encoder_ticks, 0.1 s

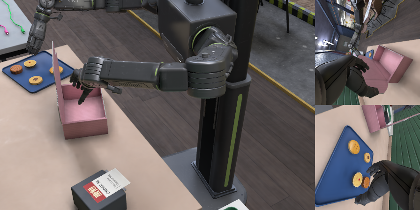R joints 36 62 -22 71 -87 71 80, 560 -478 82, 46 -20 -86, 20 97 -12, 67, tips 13 0 105, 18 79 105, 3 80 105, -10 80 102, -24 81 90. L joints 126 54 -127 110 -33 39 90, 490 123 229, 40 -23 -89, 30 95 -11, 53, tips 13 -7 105, 18 -72 106, 3 -72 105, -10 -73 102, -24 -74 92. Torso joints 653. Base. Camera 658 1143 986, -30 -72 -62, -93 38 0
2462,2754,1795,2856,1064,2858,2958,67,13,0,105,18,79,105,3,80,105,-10,80,102,-24,81,90,3482,2661,605,3297,1674,2495,3066,53,13,-7,105,18,-72,106,3,-72,105,-10,-73,102,-24,-74,92,653,0,0,2048

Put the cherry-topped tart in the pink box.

2523,2692,1776,2792,1040,2846,3050,67,13,-1,105,18,79,105,3,80,105,-10,79,102,-24,81,90,3491,2631,615,3278,1654,2550,3023,53,12,-7,105,18,-72,106,3,-73,105,-10,-72,102,-24,-74,92,654,0,0,2048
